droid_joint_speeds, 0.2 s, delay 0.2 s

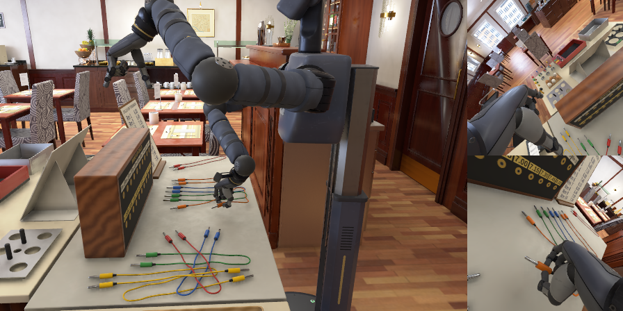R joints 69 -1 -128 104 -129 100 -9, 327 -31 35, 0 0 -100, 65 -76 0, 1, tips 18 36 105, 19 58 107, 6 45 63, -10 43 56, -22 42 51. L joints 99 47 -65 99 72 -97 48, 568 224 522, 0 0 -100, -100 0 0, 72, tips 15 12 123, 16 -105 124, 6 -43 74, -10 -40 66, -22 -39 60. Torso joints 791. Camera 230 1175 635, 5 -95 -31, -100 -5 1

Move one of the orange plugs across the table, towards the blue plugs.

[-0.09, -0.04, -0.07, -0.16, -0.06, -0.10, -0.02, 1.00, 0.000, 0.000, 0.000, 0.000, 0.000, 0.000, 0.000, 0.000, 0.000, 0.000, 0.000, 0.000, 0.000, 0.000, 0.000, 0.00, 0.00, 0.00, 0.00, 0.00, 0.00, 0.00, 0.25, 0.000, 0.000, 0.000, 0.000, 0.000, 0.000, 0.000, 0.000, 0.000, 0.000, 0.000, 0.000, 0.000, 0.000, 0.000, -0.001]
